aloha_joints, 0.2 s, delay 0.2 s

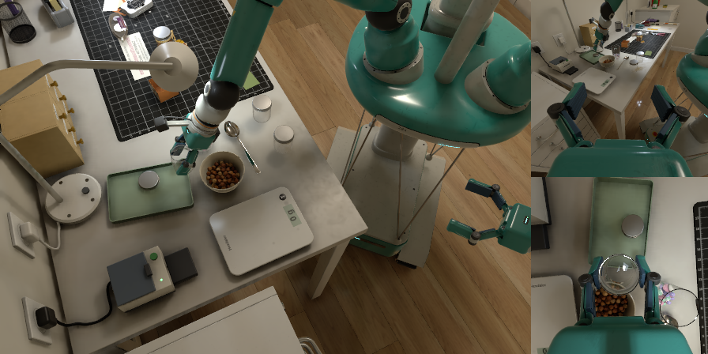R joints 32 36 94 -78 22 -99, 536 -557 857, 35 -40 -85, -75 -66 0, 49. L joints 7 48 85 54 84 43, 513 43 1017, -22 -96 -18, -97 23 -10, 96. Torso joints 532. Camera 961 -189 1720, -46 -16 -87, -35 94 1
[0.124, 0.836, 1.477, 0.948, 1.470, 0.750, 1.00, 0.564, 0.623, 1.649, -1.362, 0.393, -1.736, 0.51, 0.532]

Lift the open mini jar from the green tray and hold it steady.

[0.062, 0.943, 1.482, 1.072, 1.415, 0.691, 1.00, 0.430, 0.450, 1.877, -1.379, 0.351, -1.812, 0.41, 0.532]
